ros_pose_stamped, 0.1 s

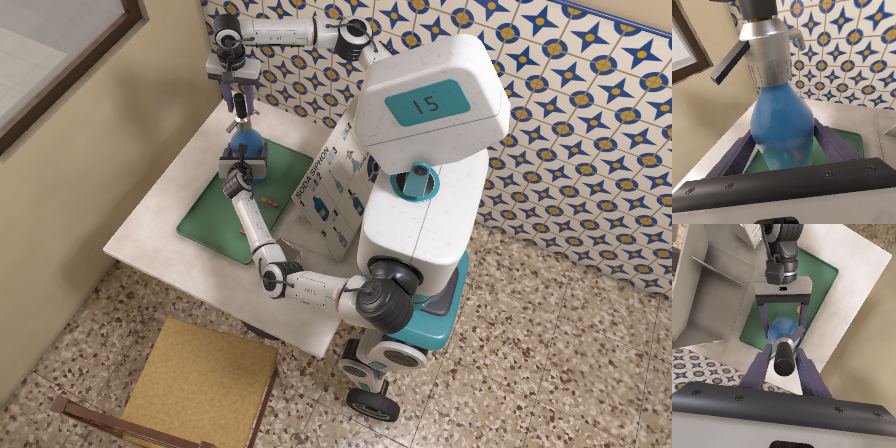R 595 -225 318, 0 0 -100, 98 20 0, 44. L 596 -228 142, 32 -83 -47, -93 -36 0, 96. Base. Camera 46 629 1403, 14 -48 -87, -94 -34 4
right_pose: {position: {x: 0.5951, y: -0.2254, z: 0.3180}, orientation: {x: 0.632, y: 0.775, z: 0.001, w: 0.001}}
right_gripper: {position: 0.0438}
left_pose: {position: {x: 0.5964, y: -0.2278, z: 0.1417}, orientation: {x: 0.706, y: -0.484, z: 0.426, w: 0.292}}
left_gripper: {position: 0.0955}
base: {forward: 0.0000, left: 0.0000, turn_left: 0.000}

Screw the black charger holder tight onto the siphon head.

right_pose: {position: {x: 0.5952, y: -0.2254, z: 0.3180}, orientation: {x: 0.441, y: 0.897, z: 0.001, w: 0.001}}
left_pose: {position: {x: 0.5964, y: -0.2277, z: 0.1419}, orientation: {x: 0.707, y: -0.483, z: 0.427, w: 0.292}}
left_gripper: {position: 0.0876}
base: {forward: -0.0001, left: -0.0001, turn_left: 0.000}
